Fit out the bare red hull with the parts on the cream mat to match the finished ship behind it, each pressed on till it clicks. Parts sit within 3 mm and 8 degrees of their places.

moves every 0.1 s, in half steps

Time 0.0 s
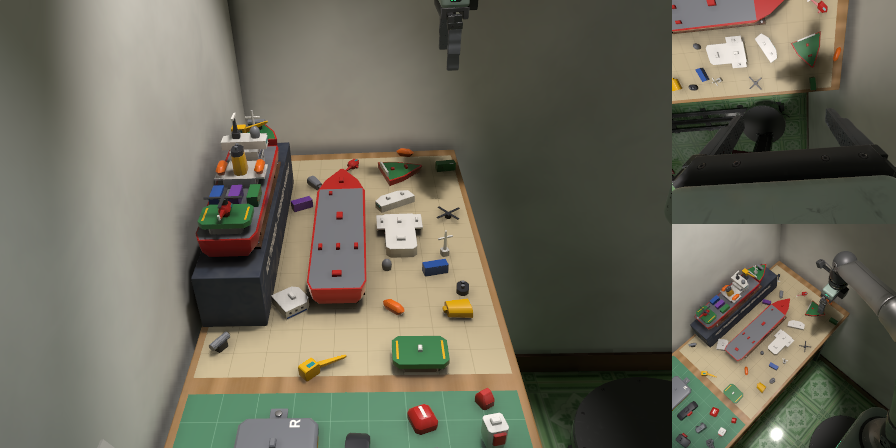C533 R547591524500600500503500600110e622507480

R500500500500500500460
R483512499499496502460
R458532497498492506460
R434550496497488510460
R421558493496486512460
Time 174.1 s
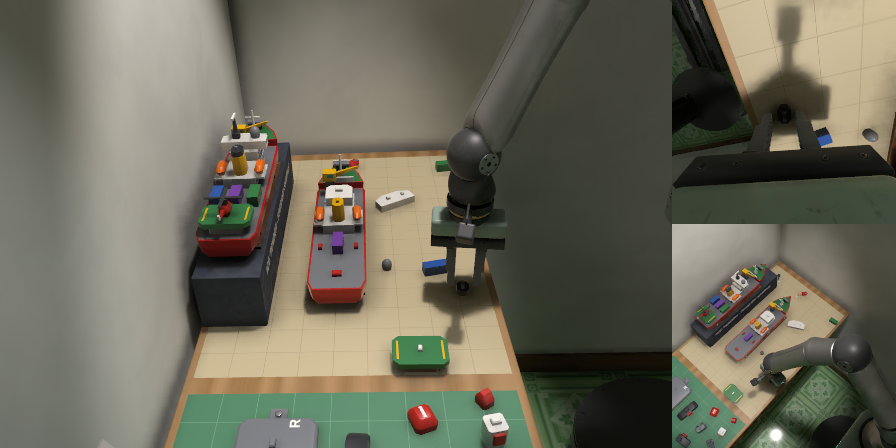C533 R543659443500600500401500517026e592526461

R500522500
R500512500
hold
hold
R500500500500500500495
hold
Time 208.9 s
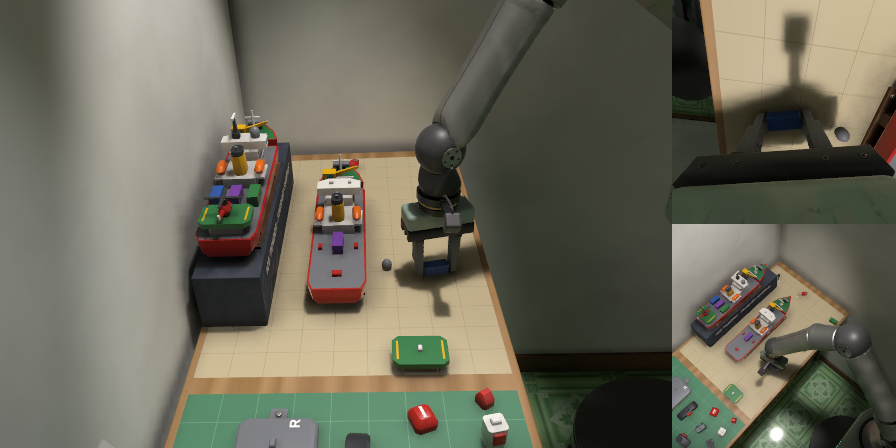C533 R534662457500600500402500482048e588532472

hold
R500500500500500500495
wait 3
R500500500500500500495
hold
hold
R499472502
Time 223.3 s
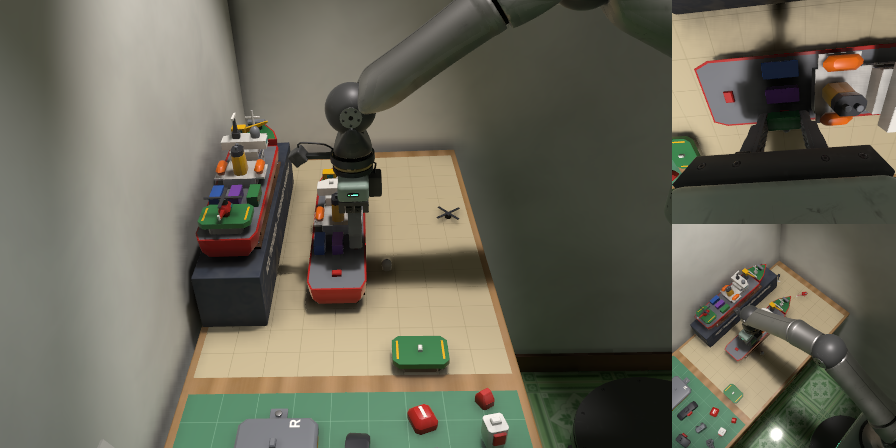C533 R500645461500600500503500600042e579543460

R499510502
R499512502
R500508500
R500508500
R500510500
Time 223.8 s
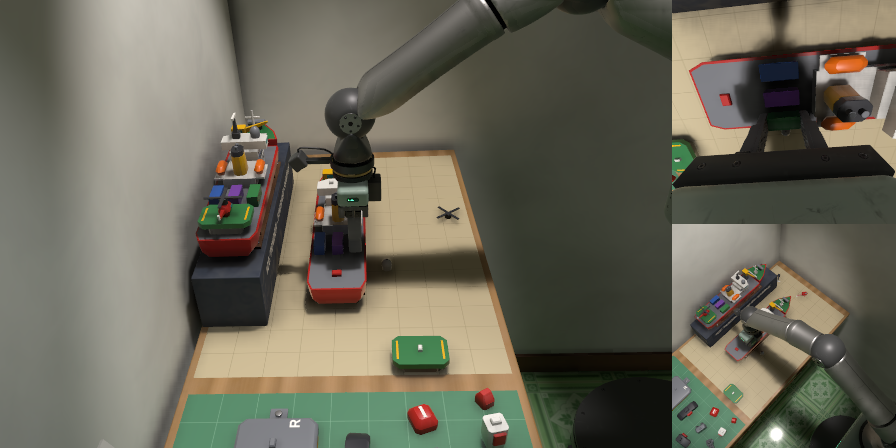C533 R500648461500600500503500600041e578544460

R500510500
R500508500
hold
hold
R500512500
R500520500
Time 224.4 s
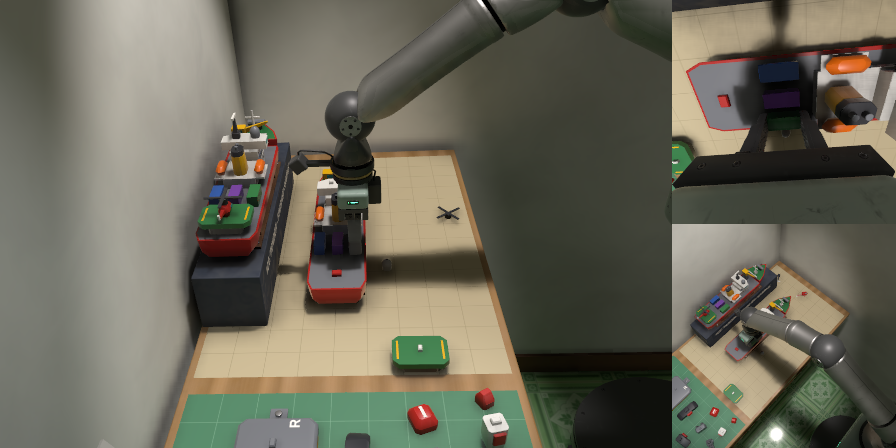C533 R500649461500600500503500600041e578545460

R500526500
R500532500
R500536500
R500538500
hold
R502538501
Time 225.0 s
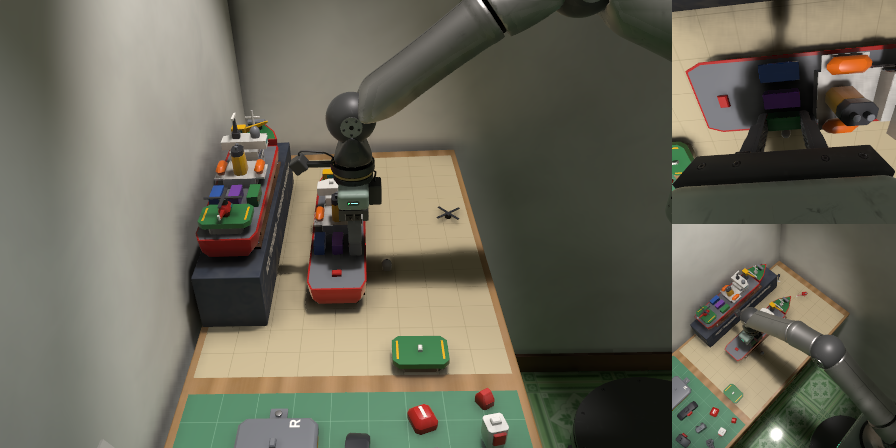C533 R500649461499600500503500600042e578545460

hold
R502538501501500498500
R502536501
R502524501
R502510501
R502502501
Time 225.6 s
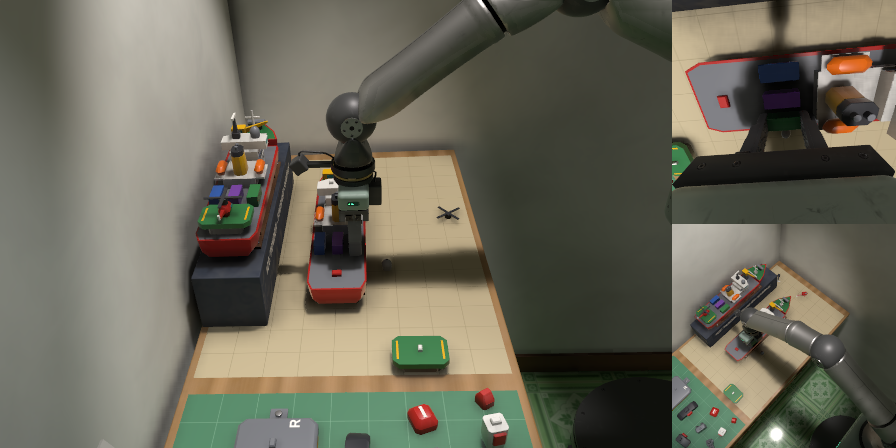C533 R500649461499600500503500600041e578545460

R502496501
hold
hold
R502494501501500498510
hold
R500496500
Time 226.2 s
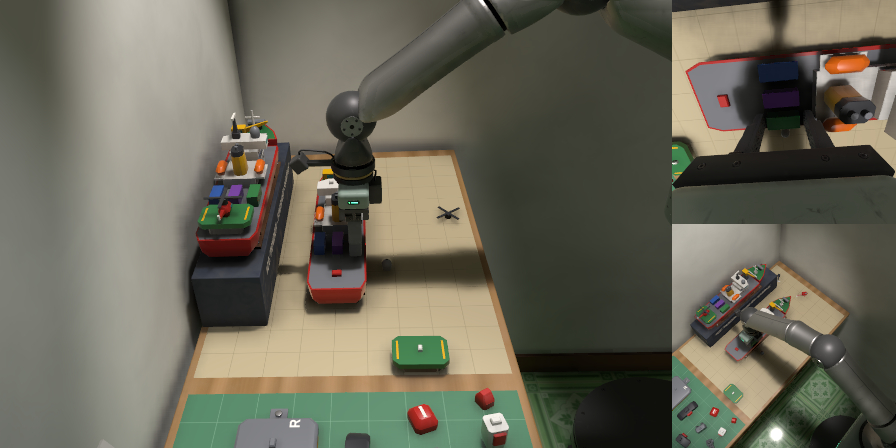C533 R500648461499600501503499600051e578544460

hold
hold
hold
R501474498
R503452493
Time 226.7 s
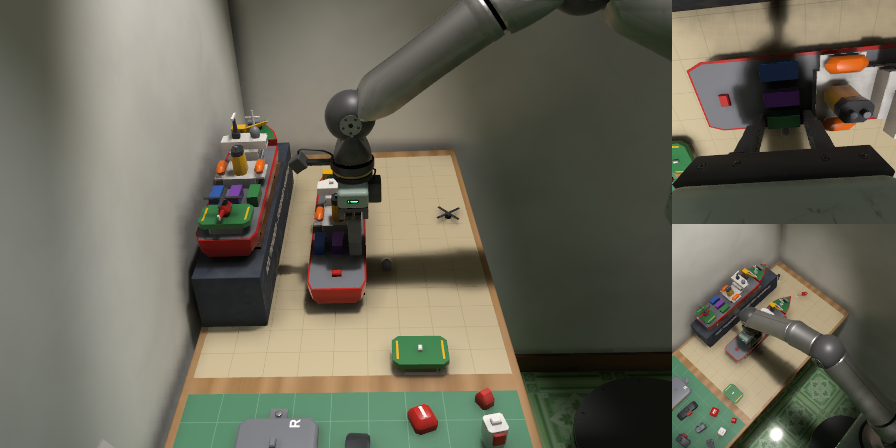C533 R500647461500600501503499600051e579543460

R515460463
R524484432498502499500
R531500414
R533510411500500500518
R533514408500500500500
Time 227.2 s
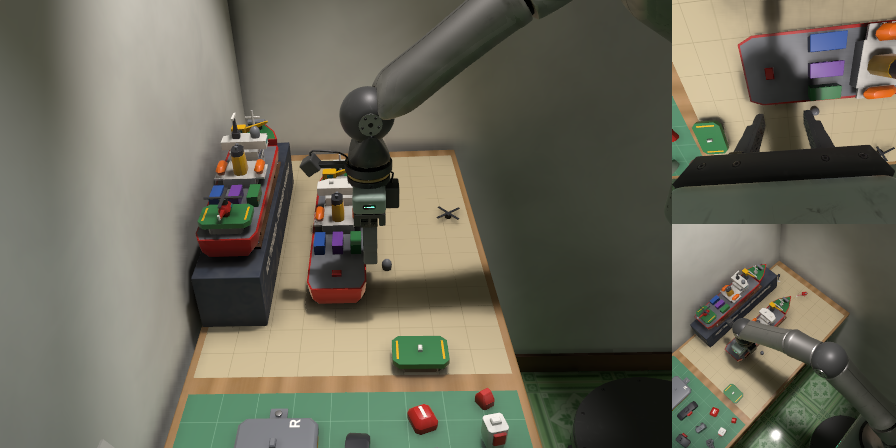C533 R506642446500600500504500600051e584536451

R533514408
R533512411
R533512411
R533512408498502499500
R532512410
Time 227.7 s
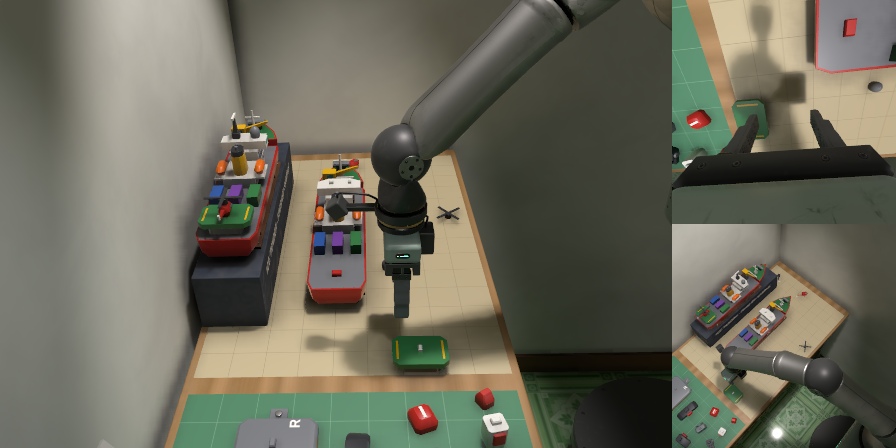C533 R516646418500600500505500600069e587535438

R529512423
R523510439
R512504466
R504500488
R500500500
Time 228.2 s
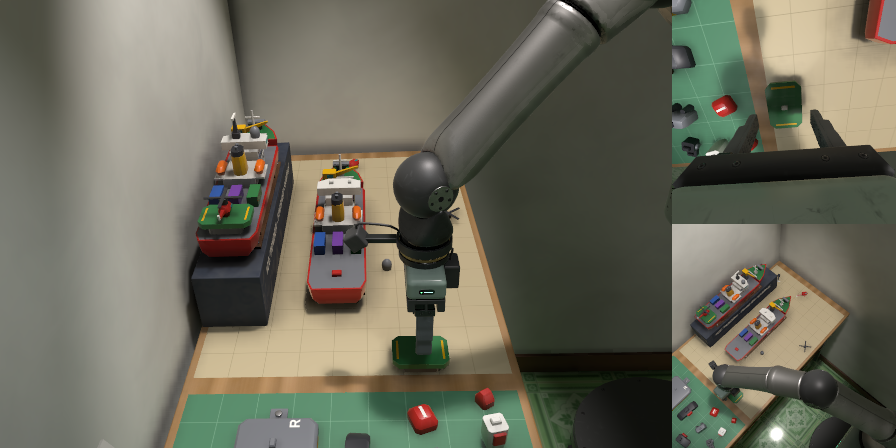C533 R521647405500600500505500600069e589535431

hold
R500504500
R499518502
R499536502
R499542502
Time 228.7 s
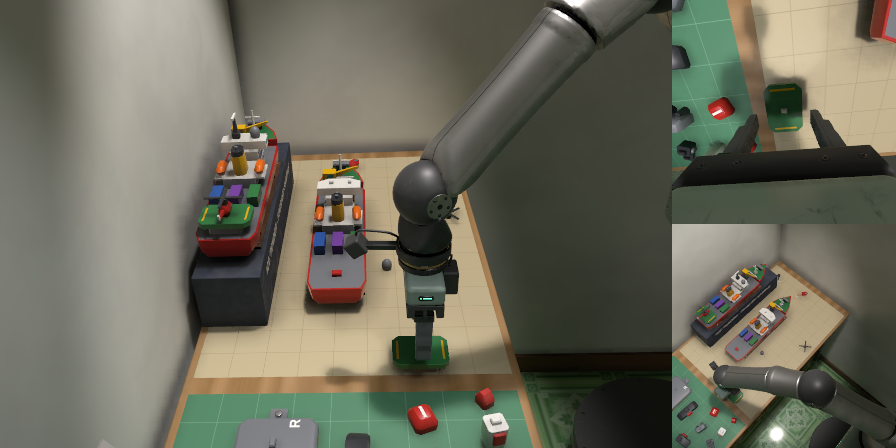C533 R521652405500600500505500600069e588538431

R500540500502500501493
R500532500
R500524500500500500500
R500512500
R500504500
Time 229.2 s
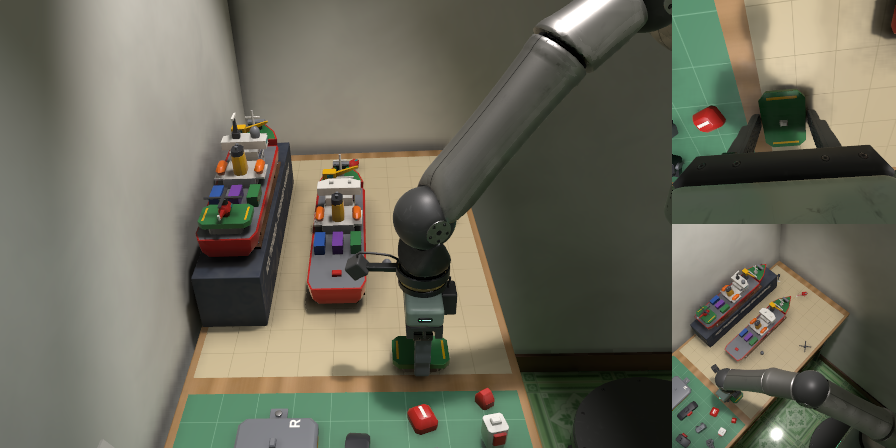C533 R521659405500600500505500600062e585542430

hold
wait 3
R500500500500500500495
hold
R500500500500500500495
hold
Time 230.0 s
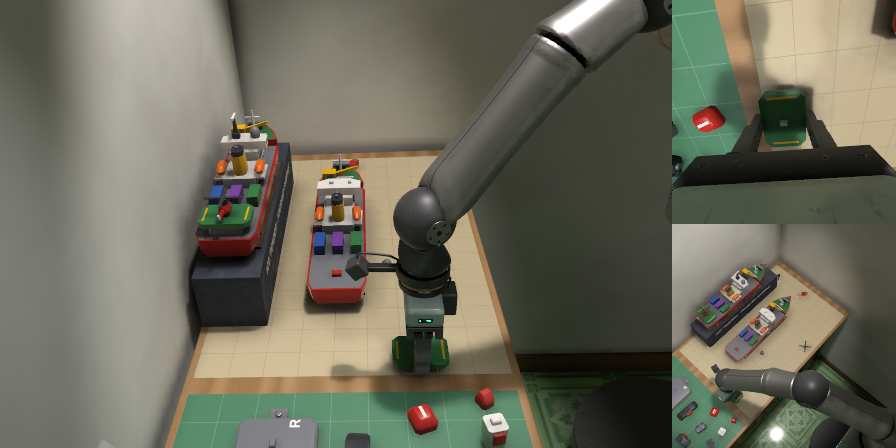C533 R521659405500600500505500600056e585542430

R500500500500500500495
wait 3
R497472503
R492444509
R474442535
R452456562
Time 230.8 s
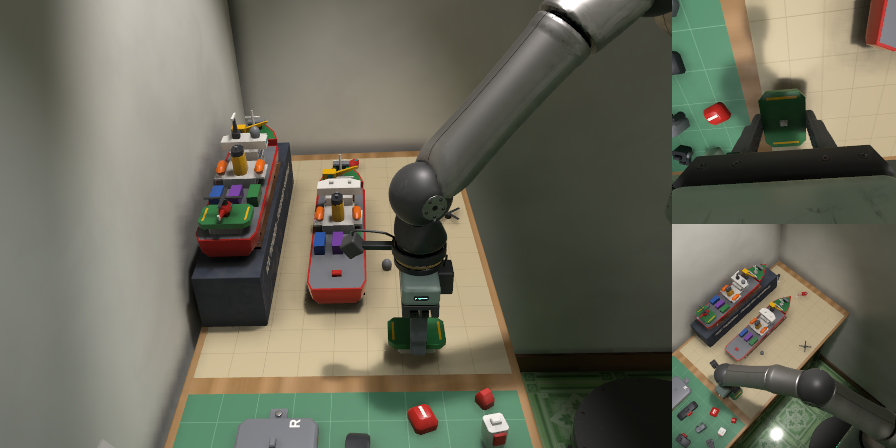C533 R518650408500600500505500600055e587538433

R440466577
R439470582500498500500
R437472581
R437472581
R437472581
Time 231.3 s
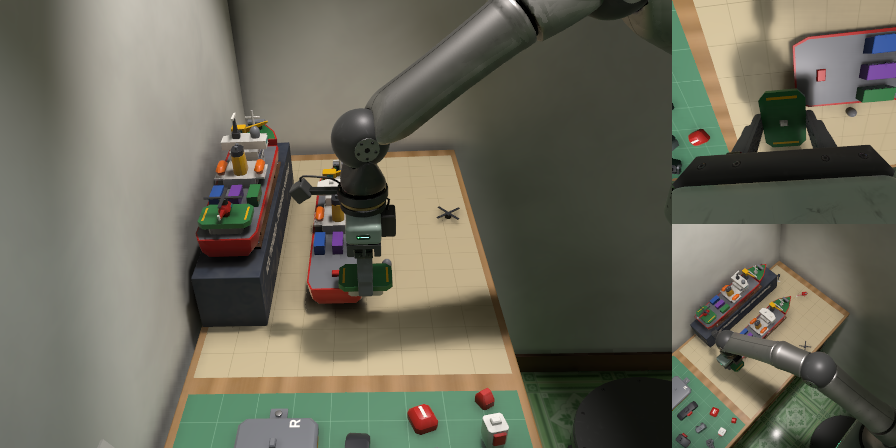C533 R501641430500600500504500600055e581542445

R443480577
R459506554
R477530528
R492526509
hold
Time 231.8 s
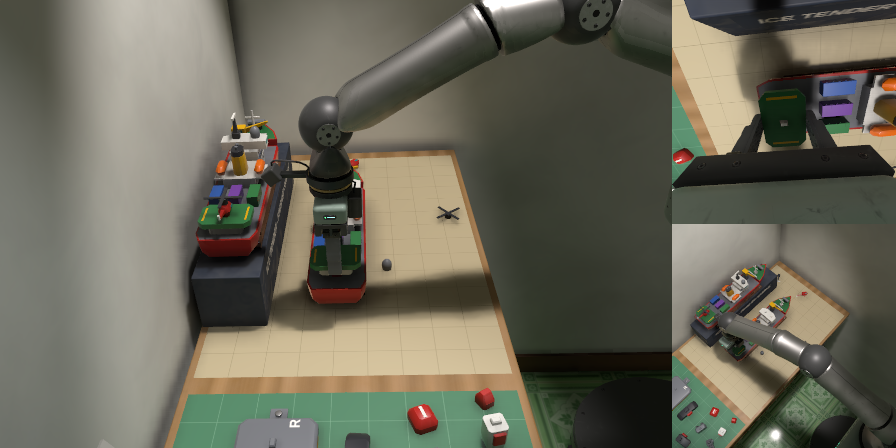C533 R491643443500600500504500600055e575551451

hold
R498500499500498500500
hold
hold
R501504498500500500492
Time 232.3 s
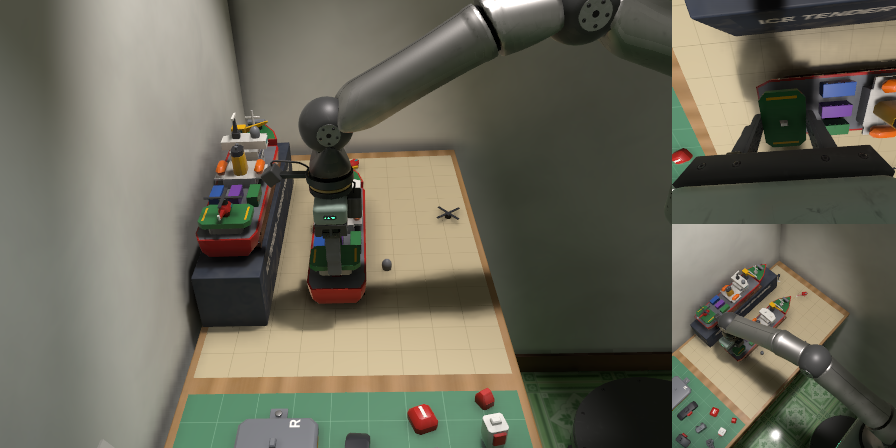C533 R491643443500600500503500600055e575551451

R501508498
R500510500
R500508500
R500508500
R500508500
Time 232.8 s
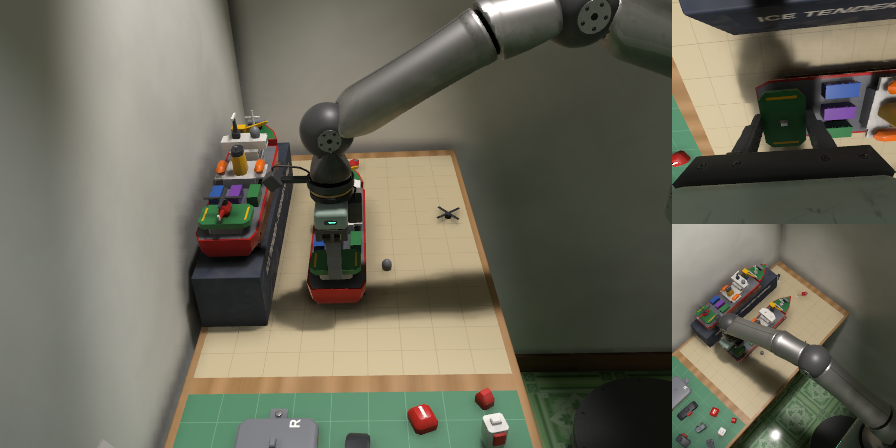C533 R492646442500600500503500600055e575552451

R500508500
R500508500
hold
hold
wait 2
R500510500
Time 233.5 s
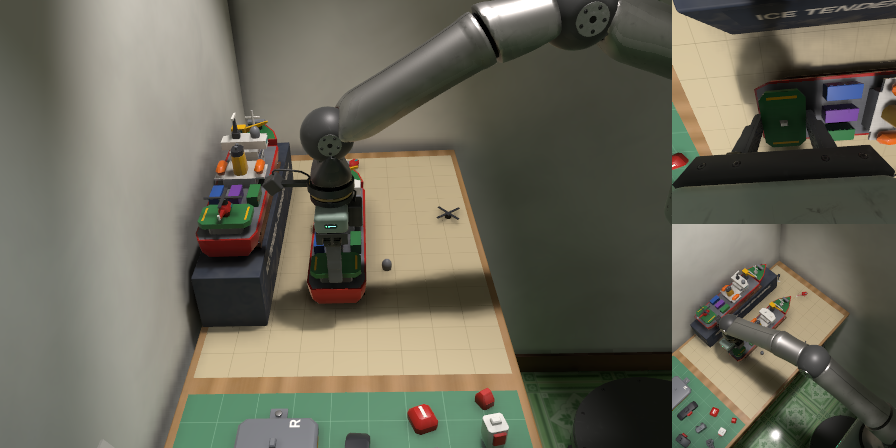C533 R491647442500600500503500600055e574553451

R500518500
R500524500
R500530500
R500536500500500500500
R500536500
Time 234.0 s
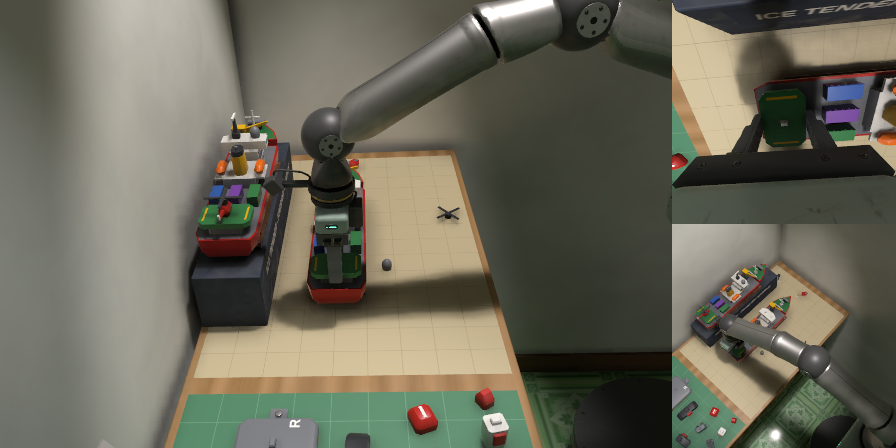C533 R492647442499600500503500600055e574553451

R500538500
hold
hold
R500522500
R500510500
R500502500
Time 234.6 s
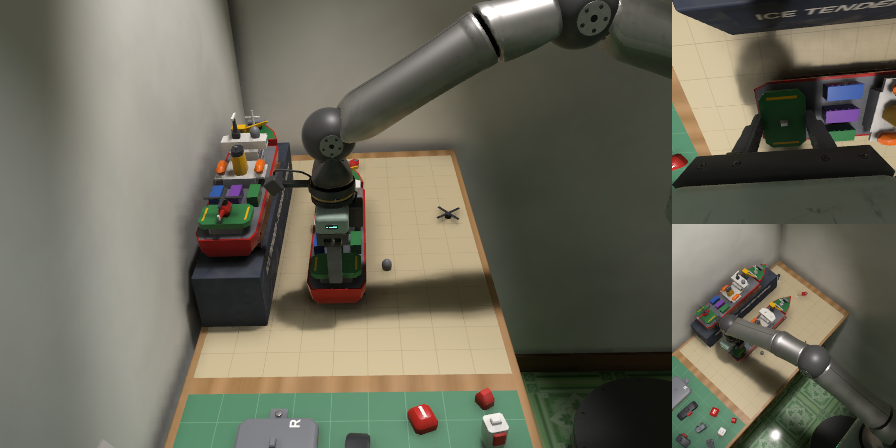C533 R492647442499600500503500600055e575553451

R500496500
R500494500
hold
hold
R500494500501500498510
hold
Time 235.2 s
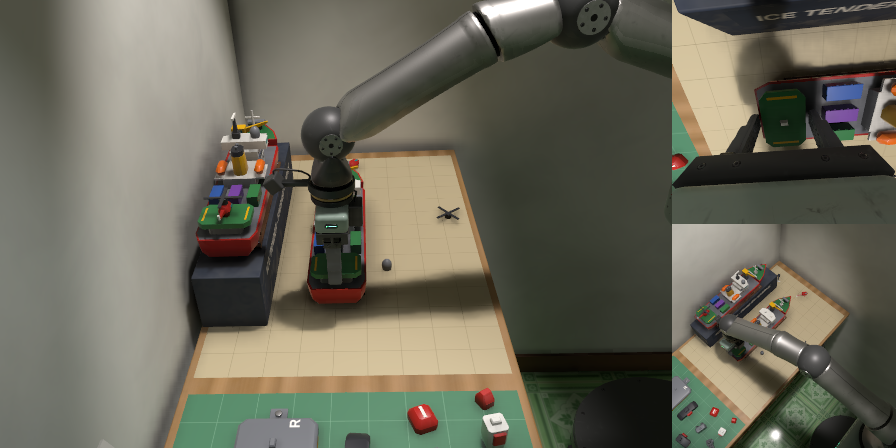C533 R491646442499600500503500600065e575552451

hold
hold
hold
hold
R503472503
R511444509500502503500
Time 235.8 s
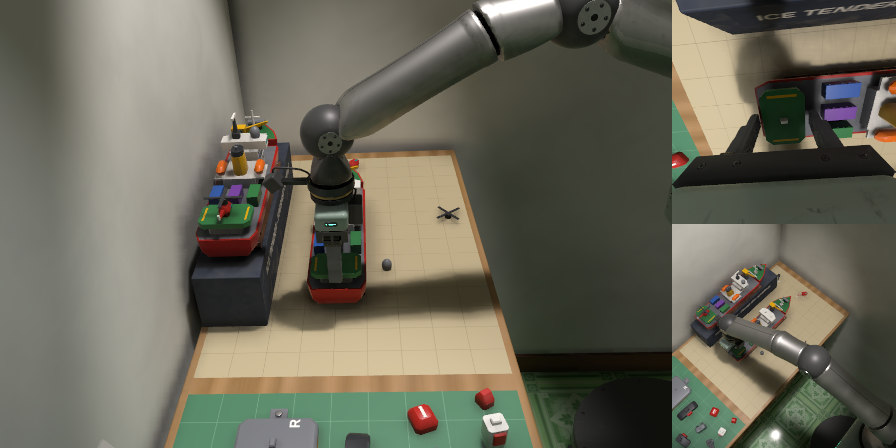C533 R492644443500600501503499600065e575551451

R539452531504506508500
R566480556507510513500
R568492578509512518500
R553496594511512522512
R537500604511514522500
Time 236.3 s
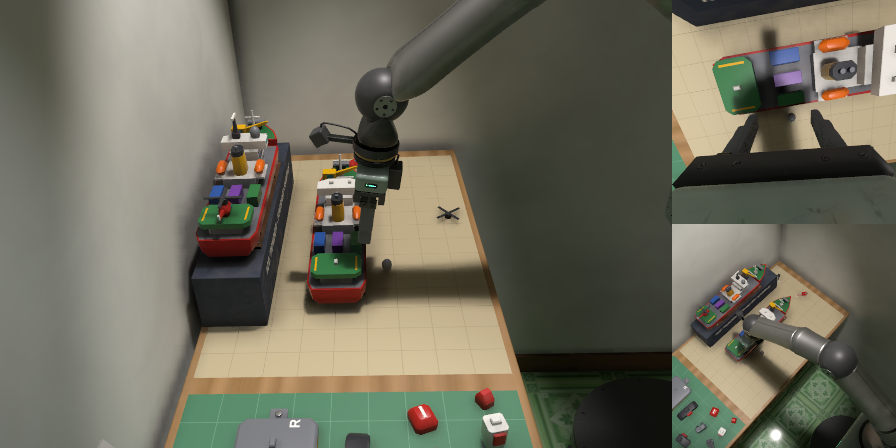C533 R505637460485599508513494599077e589529454

R526500608511516522500
R519498610510514523500
R517498609510514526500
R518498612510514526500
R518498612508514525500
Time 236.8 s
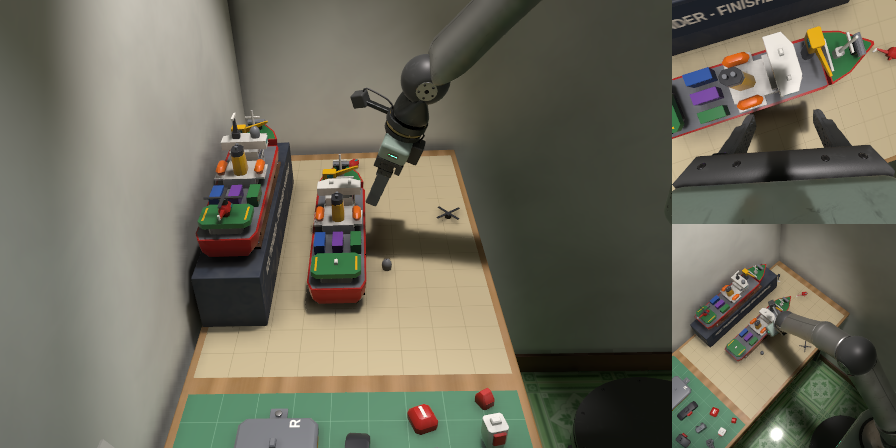C533 R511637490465592519528490596077e596522461

R518498612508514525500
R517498609508512525500
R516498611507512526500
R515502612506512528500
R507512609505512525500
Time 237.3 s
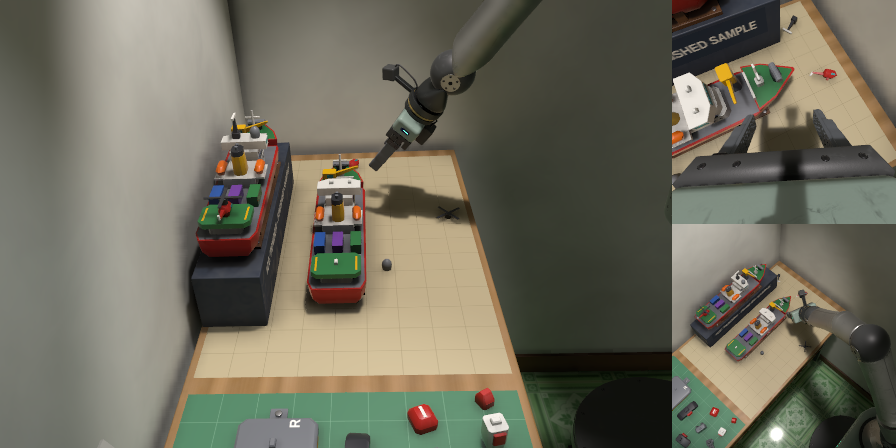C533 R515637521447579530542493591077e598522475

R497526603504510524500
R481546593502508523500
R470560581503508518500
R464562564503506515500
R469554547501504511500
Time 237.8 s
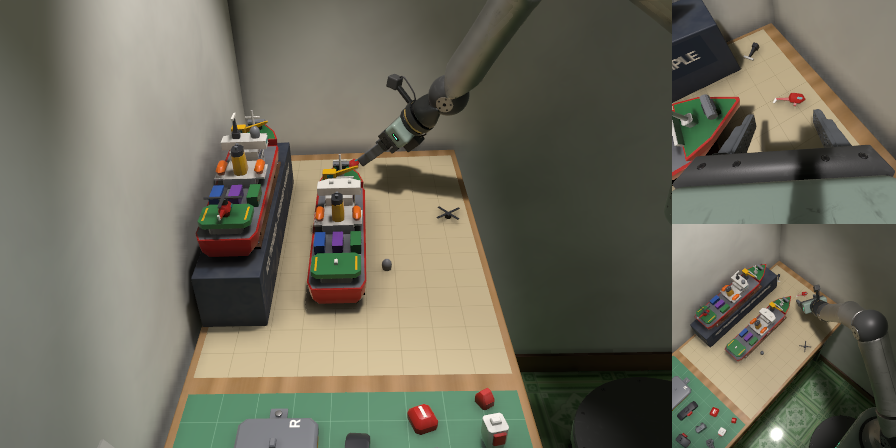C533 R509649545436567537550499587077e590537492

R483532527501502506500
hold
hold
hold
R485510506500498500500
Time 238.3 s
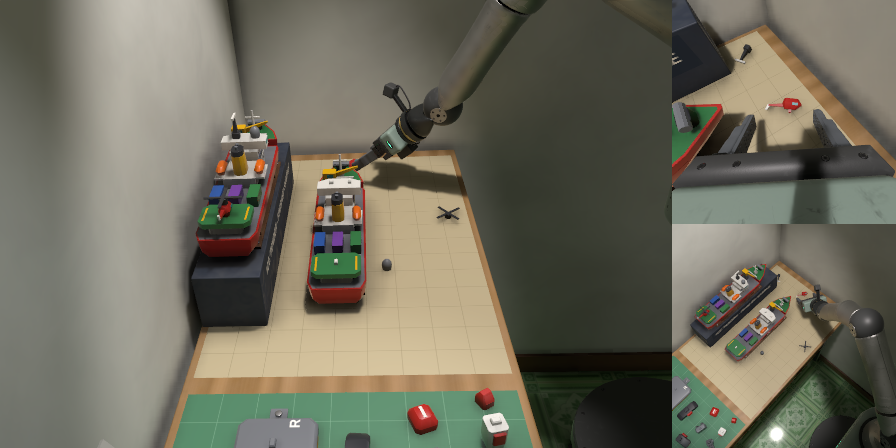C533 R507653549434565538550500586077e588541495

R470520512502496501500
R466526516
R470524515500498500493
R477520512
R485516509
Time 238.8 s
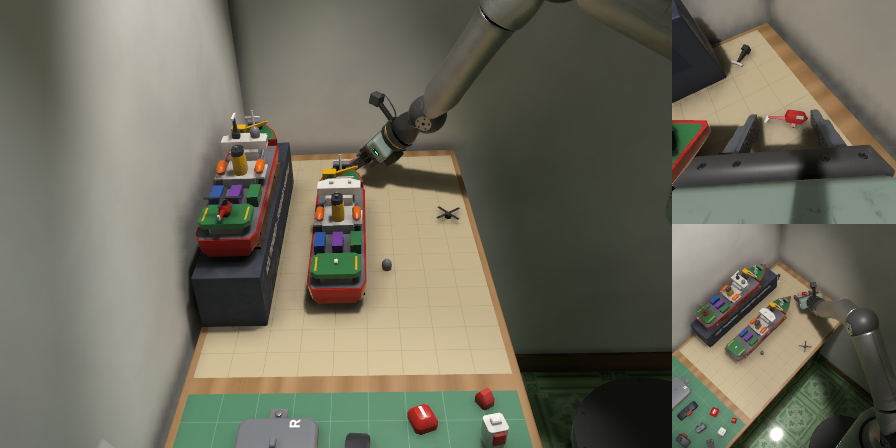C533 R499659552433565537548500588070e585550499

R492508504
hold
hold
hold
hold
hold
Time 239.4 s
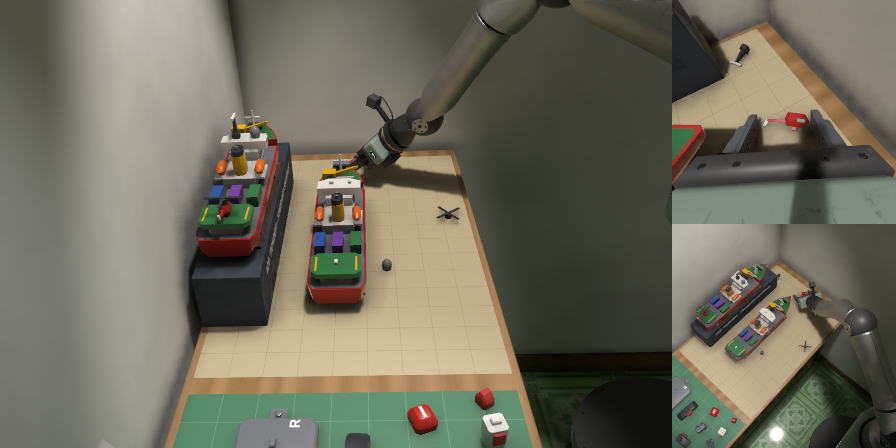C533 R498660553433565537548500588070e584552500

R500500500500500500497
hold
hold
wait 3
R500500500500500500497
hold
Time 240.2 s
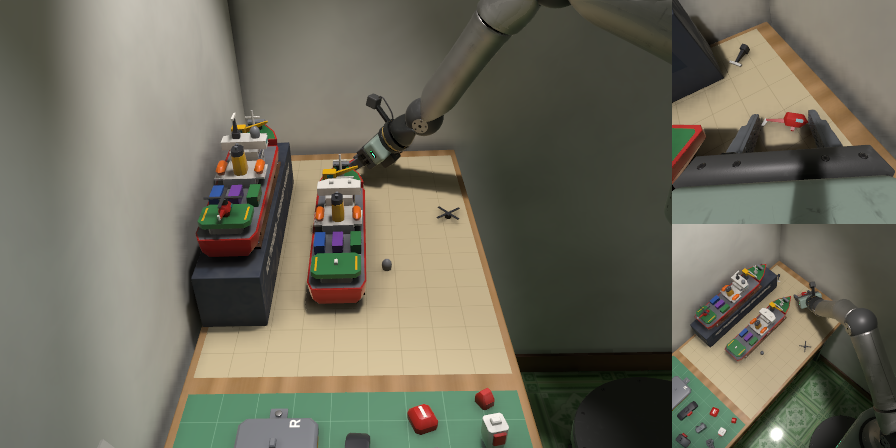C533 R498660553433565537548500588063e584552500

R500500500500500500497
hold
R500500500500500500497
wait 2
R501472498503500500500
R504448498507498495500
R509456492513492487500
R514480489520486478500
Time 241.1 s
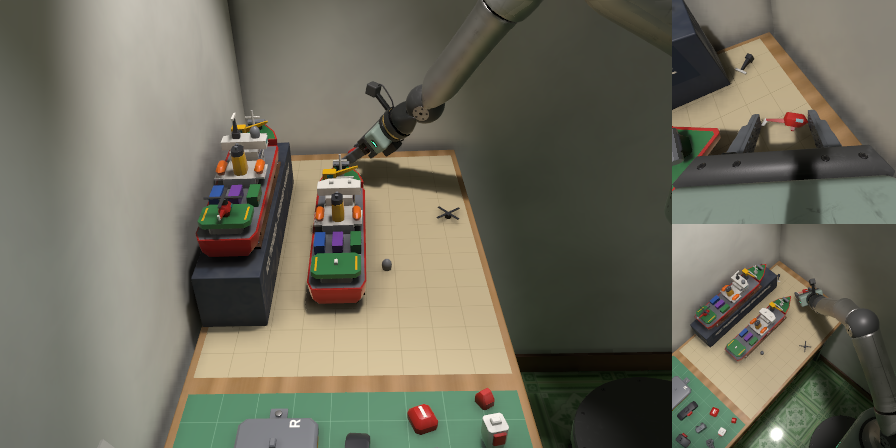C533 R499653552435566538546493589063e585546495

R517492485526484475500
R518496484526486475500
R518502484524486473500
R517502485524484473500
R519502487523484472500
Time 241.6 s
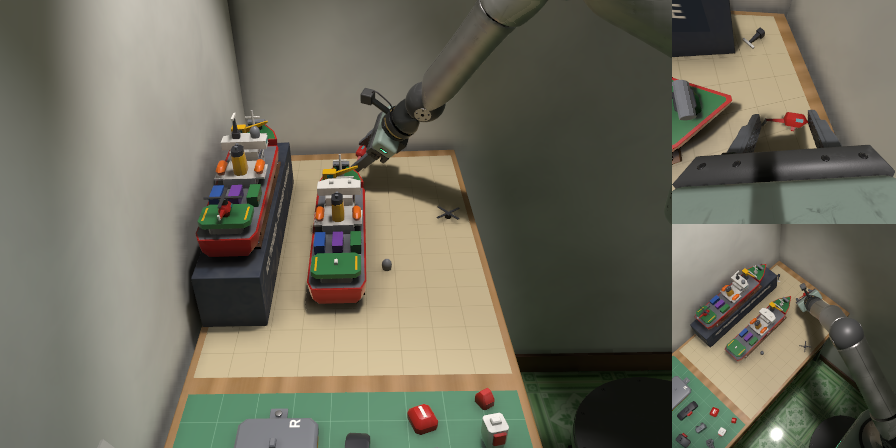C533 R504652548444570545529466589063e581544479

R517500485523484472500
R520500485523484472500
R520500485520484472500
R517500485520484472500
R517500485521484471500
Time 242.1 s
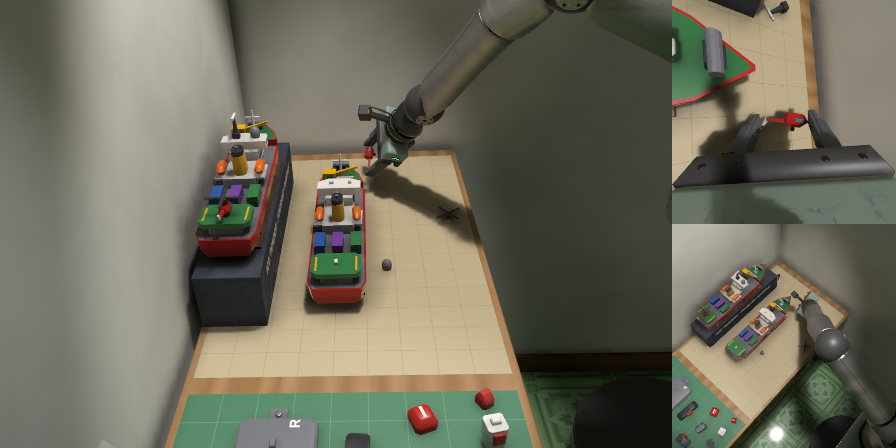C533 R509652545455573552502443582063e578545465

R518502484520484469500
R520500485518484471500
R519500487517482470500
R517500485517482470500
R517500485517484470500
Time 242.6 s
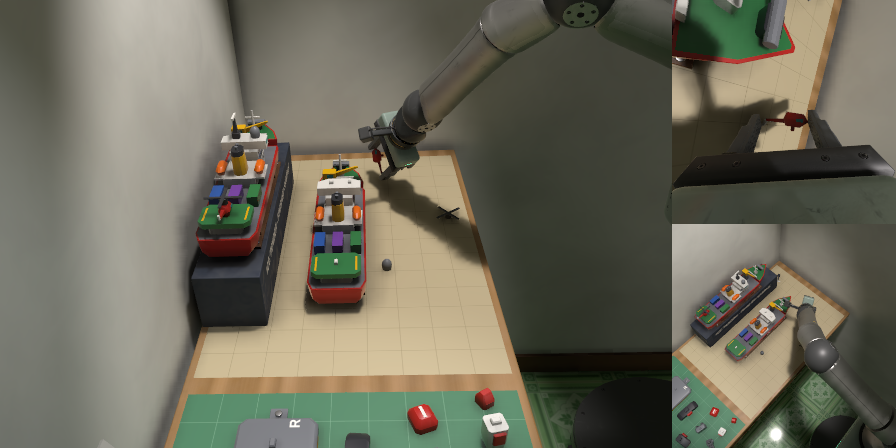C533 R515652540468574559468433567063e577547454

R517500483517484470500
R518500484515484469500
R519498487514484467500
R519498487514484467500
R519498487514484467500
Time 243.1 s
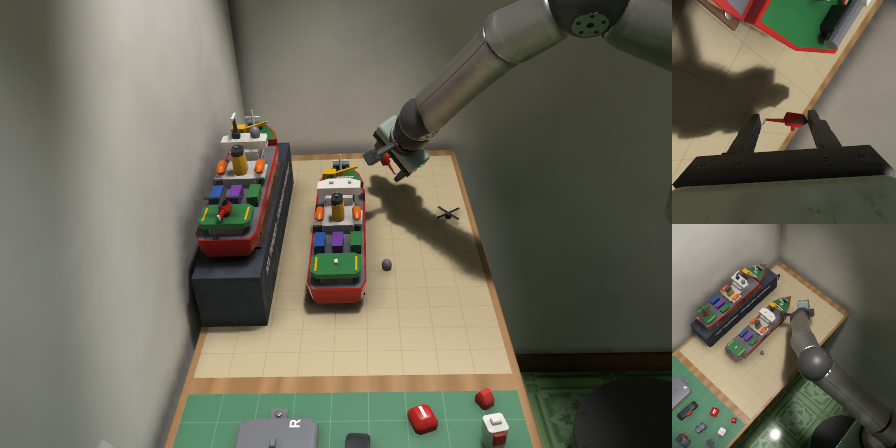C533 R520651536481573566439438550063e577548448

R518500484512482466500
R518500484511482468500
R518498484511484468500
R518498484509486466500
R518498484509486466500
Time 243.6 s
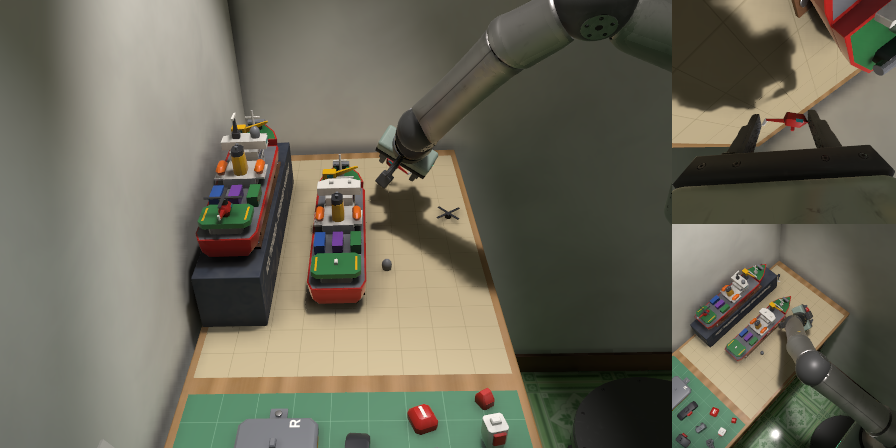C533 R525651532492569572416457532063e578548445

R519500487509484466500
R518500484508484465500
R517498485508486465500
R517500485506486464500
R517508485505486465500
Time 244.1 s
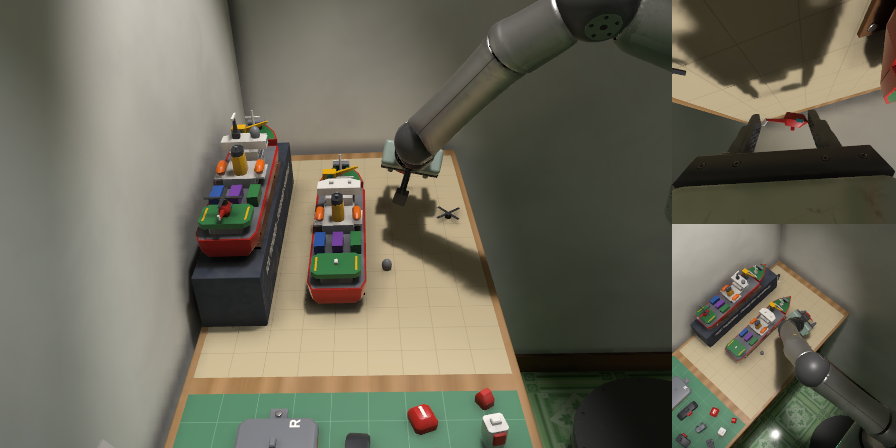C533 R530651527504564577402487516063e578548444

R514524489505490475500
R509536492503494484500
R503526497
hold
R500500500500500500500
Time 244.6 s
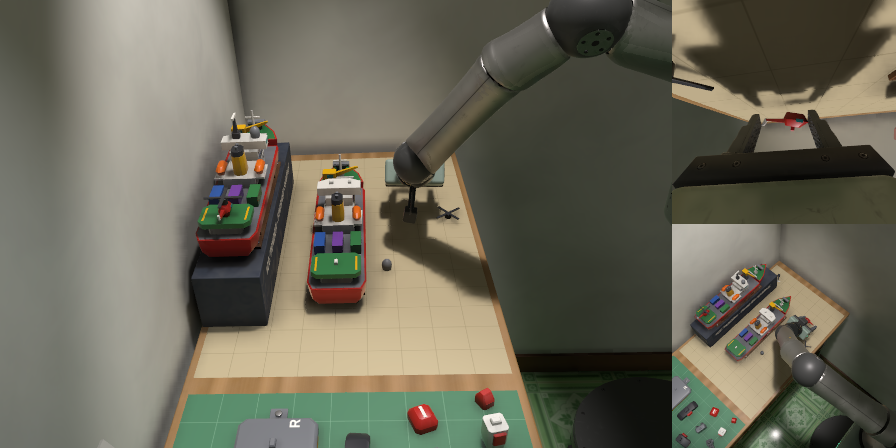C533 R532656526508562578401500511063e575553443

hold
hold
R500508500
R500518500500500497500
R500518500
R500514500
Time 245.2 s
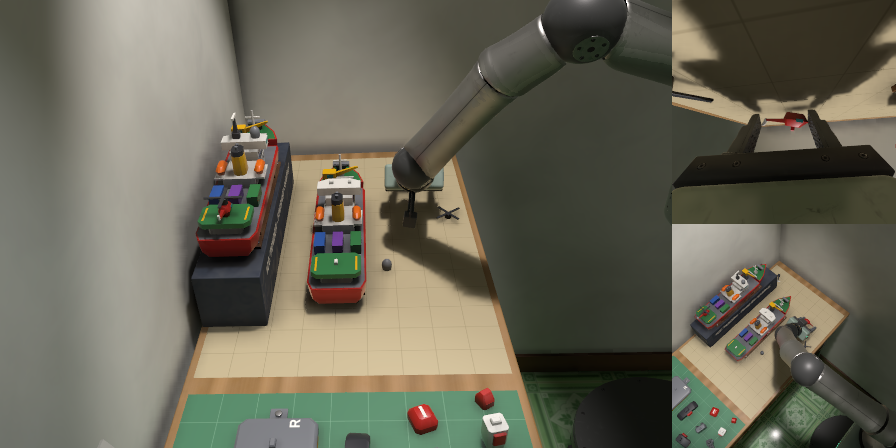C533 R532659526509562578401501511063e574555444

hold
R500502500498500499500
hold
R502500501
hold
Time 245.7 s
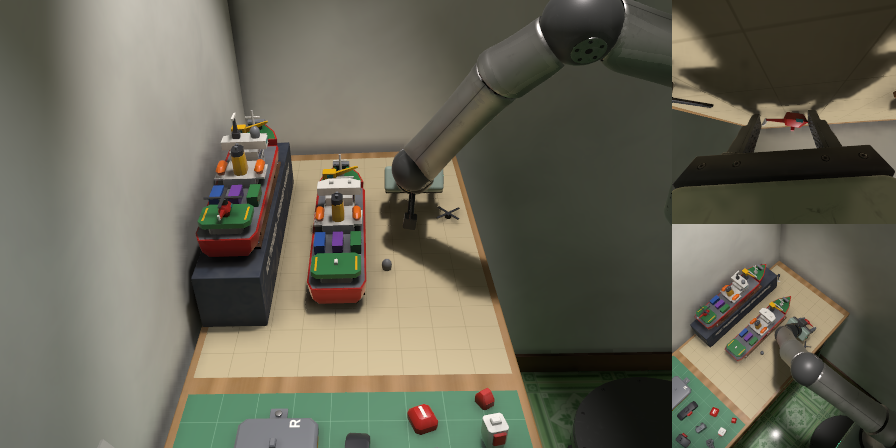C533 R532660526510562578401502511063e574556444

hold
R500500500500500500510
hold
hold
hold
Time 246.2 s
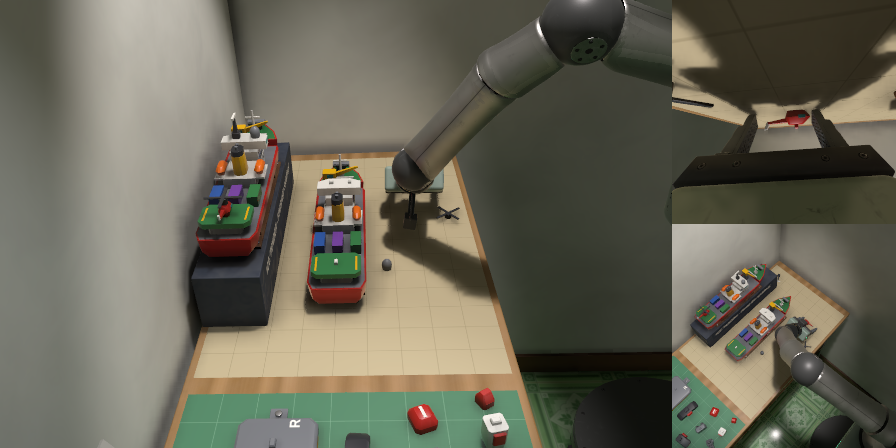C533 R532660526510562578401502511073e574556444

hold
hold
R496484479500502503500
R495468462498504506500
R495470468488514518500
R494482488479528532500
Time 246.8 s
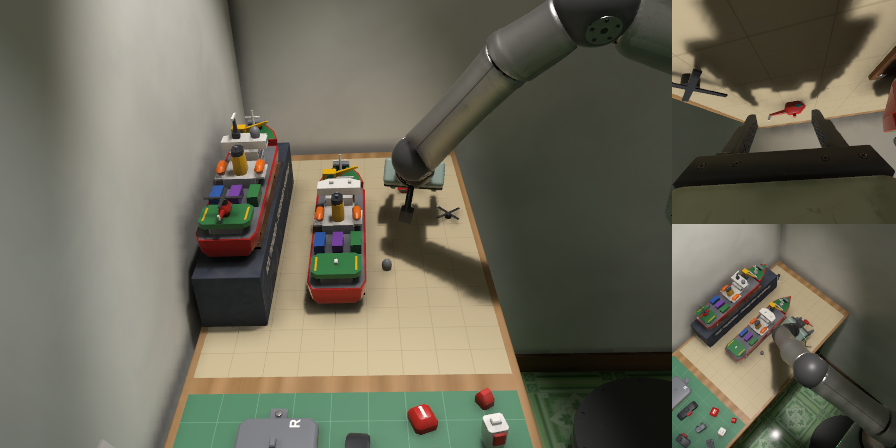C533 R531655520509568573402493519073e577550443

R496490502475534537500
R497496507475536537500
R497498507475538534500
R495496509475540531500
R495494509476540530500
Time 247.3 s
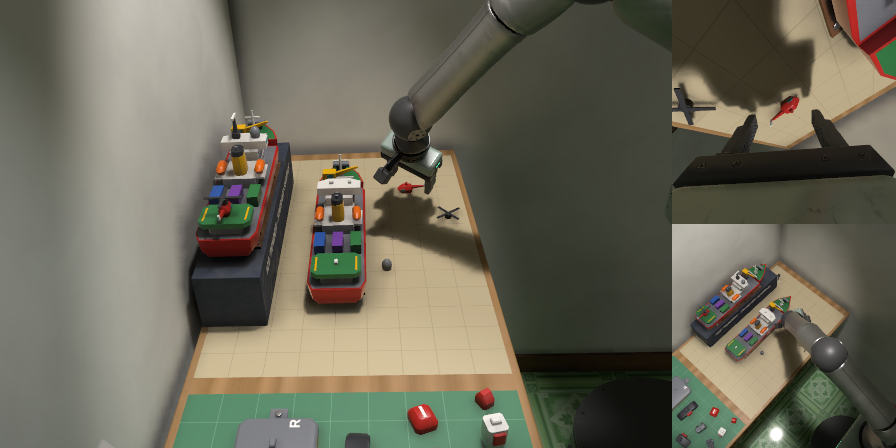C533 R530653522507585552422472556073e581540457

R497496507475542528500
R497496507474542525500
R498494509474544523460
R497494507472546519460
R497494507472546519468
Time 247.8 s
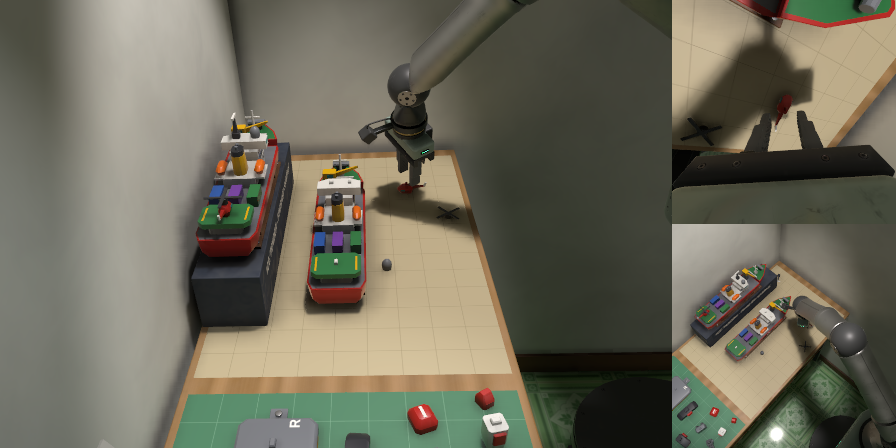C533 R529652523504595530456475586034e585535473

R497494507472546516500
R497492507472546513500
R497494507471548510500
R498494506474544507500
R497496503483526505500
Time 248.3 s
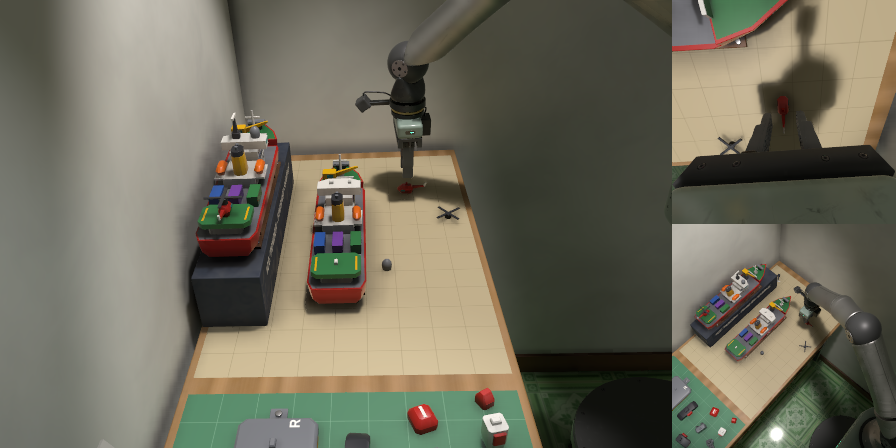C533 R528650526500600501502499600032e589535487

R499498502494508501500
hold
hold
R501520498500502500500
R500538497
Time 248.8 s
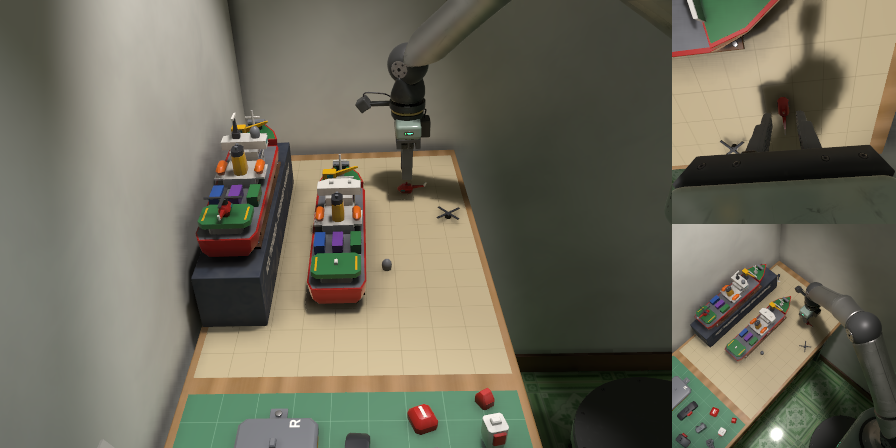C533 R528653525500600500505500600032e588537488

R498544499
R500538500499500502493
R500532500
R500524500
R500512500
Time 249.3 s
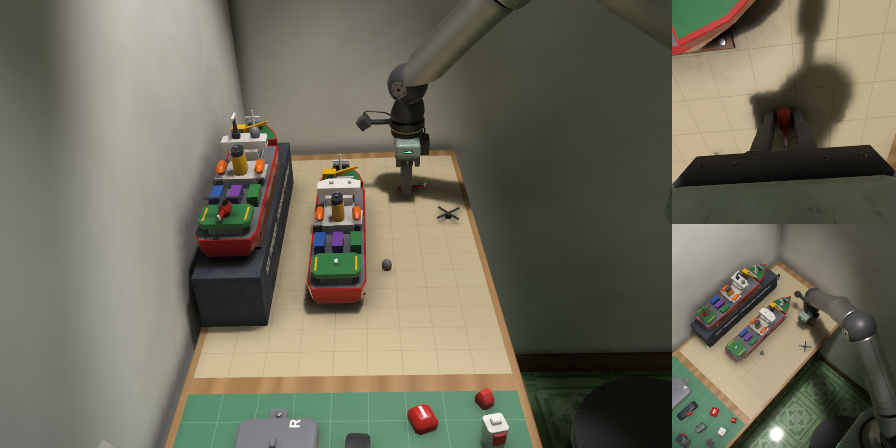C533 R528662525500600500505500600025e586542490

hold
hold
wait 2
R500500500500502500495
hold
R500500500500500500495
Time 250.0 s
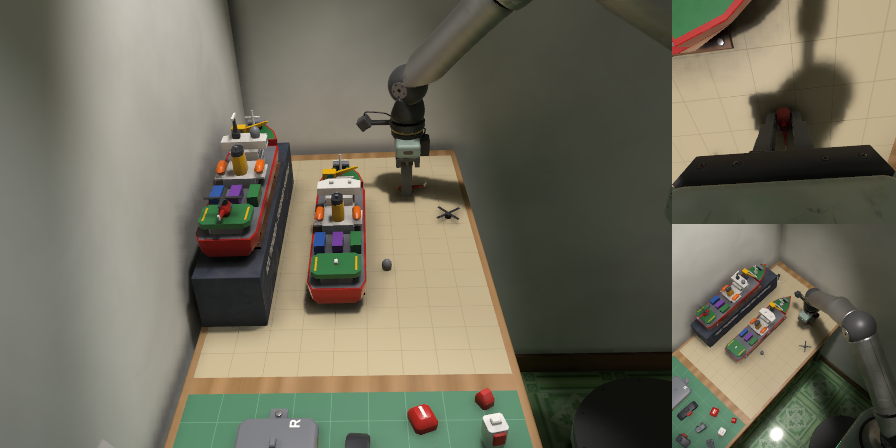C533 R528662525499600500506500600020e585542490

hold
R500500500500500500495
hold
R500500500500500500495
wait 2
R501474498
R498444496500502500500
R493424484500508500500
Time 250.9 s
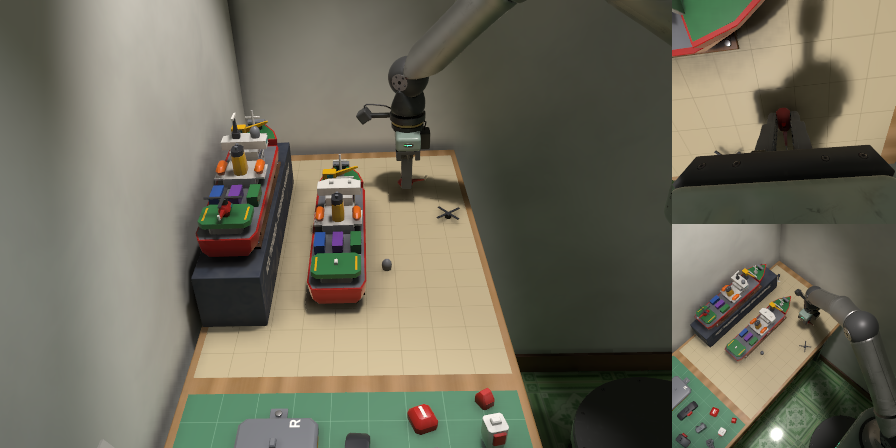C533 R528656525499600500506500600017e587539489

R487420469501516498500
R479420452500524497500
R474428440498532499500
R465448428500540500500e498482439
R461468417500544500500e489494434
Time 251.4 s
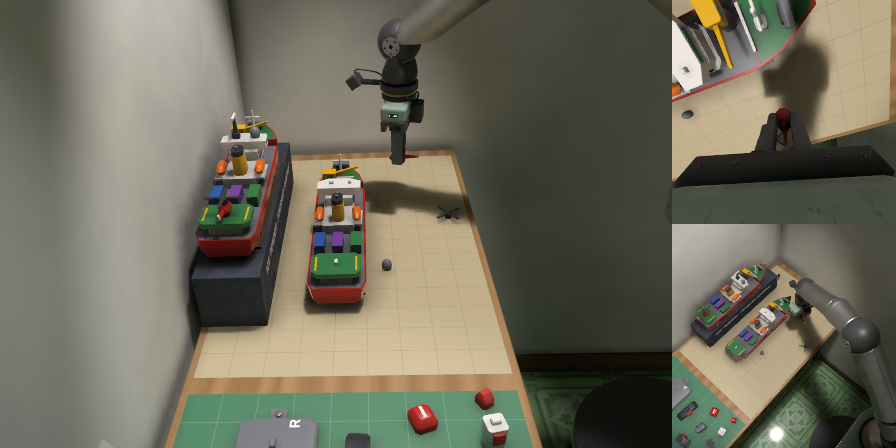C533 R522636511500600500532500595017e590529476

R459486410500546500500
R459496410500548500500
R461498409500550500500
R459500408500550500500
R459500408499550502500
